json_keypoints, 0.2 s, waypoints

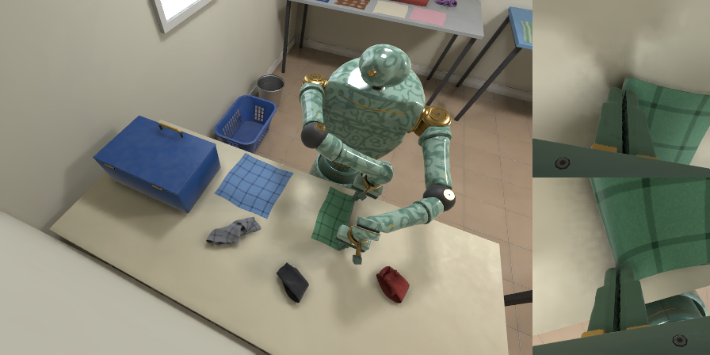R 379 98 26, 1 -14 -99, 0 -99 14, 2. L 617 99 26, -1 -14 -99, 1 -99 13, 2. Base. Camera 1031 -47 960, -51 -23 -83, -42 91 1
{"right": {"points": [377.7, 114.8, 145.1, 379.0, 108.7, 24.7, 379.0, 86.9, 27.8]}, "left": {"points": [617.7, 115.4, 145.0, 616.9, 88.3, 27.6, 616.6, 110.1, 24.6]}, "base": [0.0, 0.0, 0.000]}

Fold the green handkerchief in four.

{"right": {"points": [377.5, 121.9, 139.8, 378.4, 115.9, 19.4, 378.5, 93.1, 22.8]}, "left": {"points": [618.2, 122.5, 139.7, 617.4, 93.8, 22.6, 617.2, 116.7, 19.3]}}
